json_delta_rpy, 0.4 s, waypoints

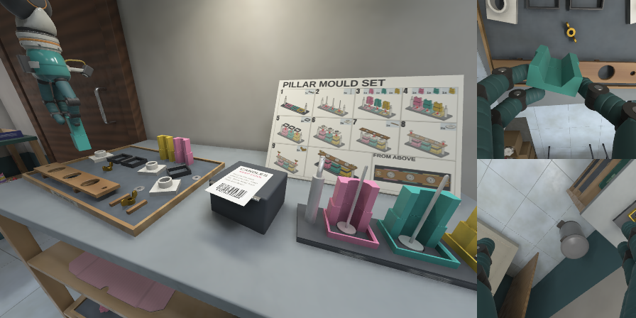R 331 -336 316, 0 0 -100, 42 91 0, 126, tips 0 -75 146, 12 74 147, -12 74 147. L 218 660 165, 0 1 -100, 23 -97 -1, 37, tips 0 28 145, 12 -33 147, -12 -19 145. Base. Head 40 22. Camera 179 60 222, 71 60 -37, 64 -76 0

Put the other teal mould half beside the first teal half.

{"right": {"position": {"x": 0.4, "y": 0.3, "z": 0.0}}, "left": {"position": {"x": 21.1, "y": -151.0, "z": 10.1}, "rotation": {"roll": -0.6, "pitch": 0.0, "yaw": 3.6}, "grip": 0.18, "thumb": {"thumb_x": 0.0, "thumb_y": -11.3, "thumb_z": -3.0}, "index": {"index_x": 0.0, "index_y": 16.5, "index_z": -3.3}, "middle": {"middle_x": 0.0, "middle_y": -0.6, "middle_z": 0.1}}, "base": {"forward": 0.1, "left": -0.1, "turn_left": 0.0}}
